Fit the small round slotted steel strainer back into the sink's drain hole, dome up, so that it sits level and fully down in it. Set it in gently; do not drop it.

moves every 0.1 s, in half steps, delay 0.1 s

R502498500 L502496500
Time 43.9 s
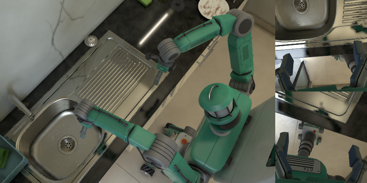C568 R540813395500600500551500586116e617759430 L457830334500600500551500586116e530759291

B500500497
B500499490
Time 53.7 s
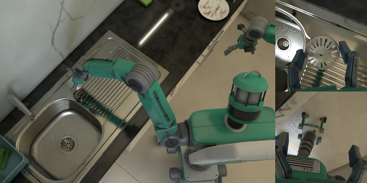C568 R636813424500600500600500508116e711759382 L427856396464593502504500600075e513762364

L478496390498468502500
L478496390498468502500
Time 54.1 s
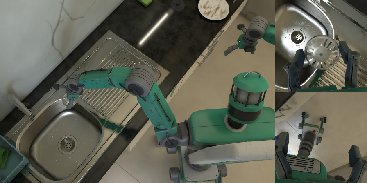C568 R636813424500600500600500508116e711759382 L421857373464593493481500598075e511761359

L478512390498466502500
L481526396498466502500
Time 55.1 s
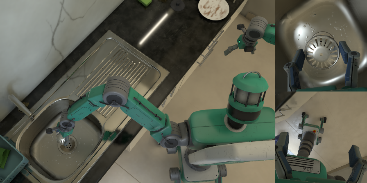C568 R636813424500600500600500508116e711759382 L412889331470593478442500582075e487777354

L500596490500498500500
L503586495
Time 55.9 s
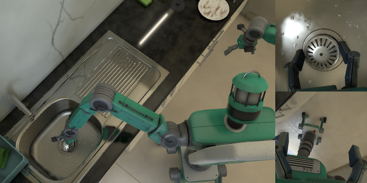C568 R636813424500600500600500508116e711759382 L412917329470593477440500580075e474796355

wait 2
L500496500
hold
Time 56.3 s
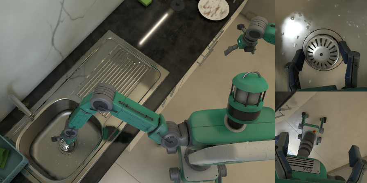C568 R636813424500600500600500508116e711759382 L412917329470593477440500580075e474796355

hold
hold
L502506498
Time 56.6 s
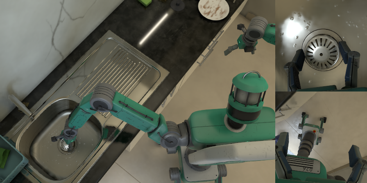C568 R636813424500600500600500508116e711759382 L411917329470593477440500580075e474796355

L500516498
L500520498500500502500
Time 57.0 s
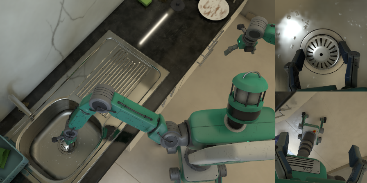C568 R636813424500600500600500508116e711759382 L411921329470593477440500580075e472798355

L502508500
hold
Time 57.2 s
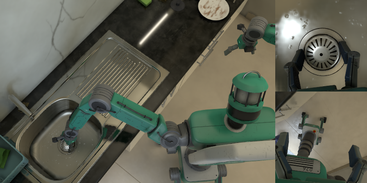C568 R636813424500600500600500508116e711759382 L411922329470593477440500580075e472800356

hold
L502498498502500500500
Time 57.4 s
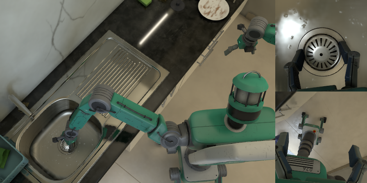C568 R636813424500600500600500508116e711759382 L411922329469593477440500580075e472800356

hold
hold
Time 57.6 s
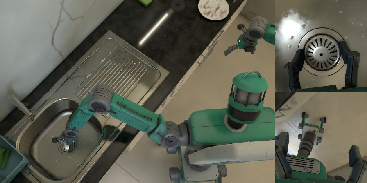C568 R636813424500600500600500508116e711759382 L411922329470593478440500580075e471800355

L502498498500500500522
hold
hold
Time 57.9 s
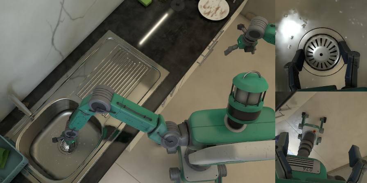C568 R636813424500600500600500508116e711759382 L411922329470593478440500580075e471800355

hold
hold
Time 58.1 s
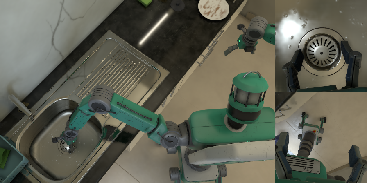C568 R636813424500600500600500508116e711759382 L411922329470593478440500580092e471800355

hold
L502492500
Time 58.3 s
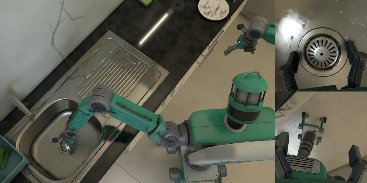C568 R636813424500600500600500508116e711759382 L411923329470593478440500580097e471800355

L502478500
L502458500
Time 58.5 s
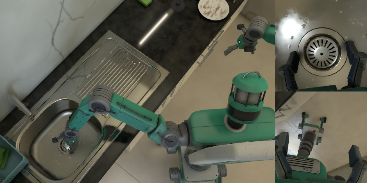C568 R636813424500600500600500508116e711759382 L411922329470593478440500580097e471800355

L504432497
L504410501
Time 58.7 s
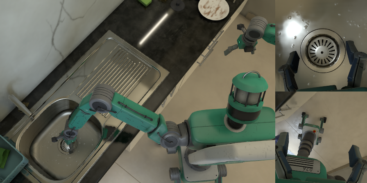C568 R636813424500600500600500508116e711759382 L411917329470593478440500580097e473797355

L509396503
L511390504e548430498
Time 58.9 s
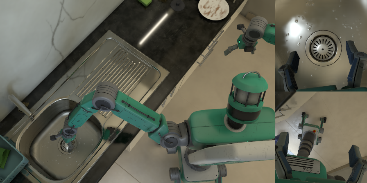C568 R636813424500600500600500508116e711759382 L412907330470593478441499580097e477790354

L513388506
L513388508
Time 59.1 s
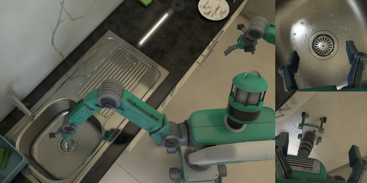C568 R636813424500600500600500508116e711759382 L413895330470593478441499580097e482782354

L520390513
L528394520
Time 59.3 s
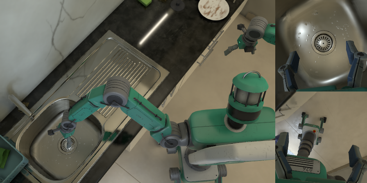C568 R636813424500600500600500508116e711759382 L414884331470593478441499580097e489775354

L536398525
L543404529
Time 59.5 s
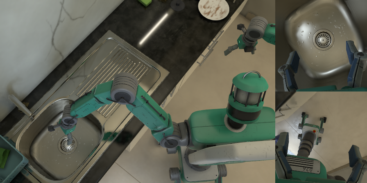C568 R636813424500600500600500508116e711759382 L418873334470593478441499580097e496768355

L548414533
L548428533
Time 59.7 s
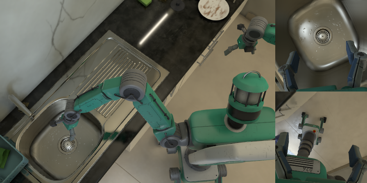C568 R636813424500600500600500508116e711759382 L422863337469593478441499580097e505763356

L539448526
L525464518
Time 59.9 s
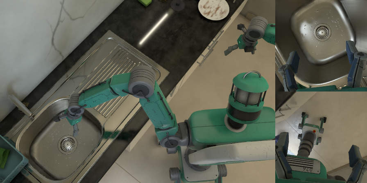C568 R636813424500600500600500508116e711759382 L427856341469593478441499580097e513759358

L511482508
hold
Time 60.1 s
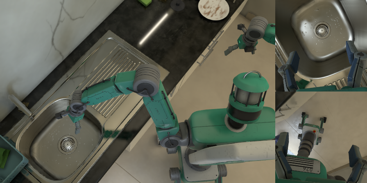C568 R636813424500600500600500508116e711759382 L430853343469593478441499580097e518758359

L502498498
hold
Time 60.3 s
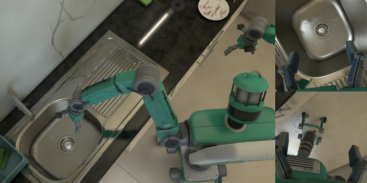C568 R636813424500600500600500508116e710759382 L429853343470593478440500580097e518758359

hold
hold
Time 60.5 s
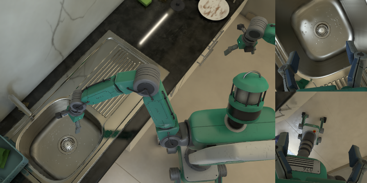C568 R636813424500600500600500508116e710759382 L429853343470593478440500580097e518758359

hold
hold
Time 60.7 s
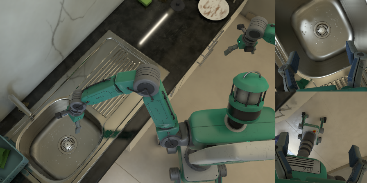C568 R636813424500600500600500508116e710759382 L429853343470593478440500580097e518758359

hold
hold
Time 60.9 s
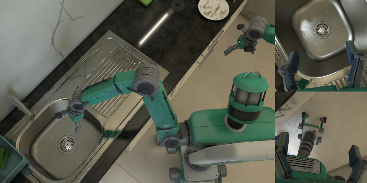C568 R636813424500600500600500508116e710759382 L429853343470593478440500580097e518758359

hold
hold
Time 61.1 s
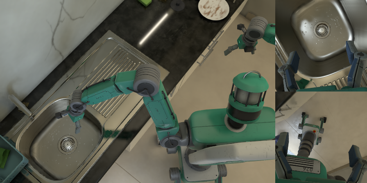C568 R636813424500600500600500508116e710759382 L429853343470593478440500580097e518758359

done
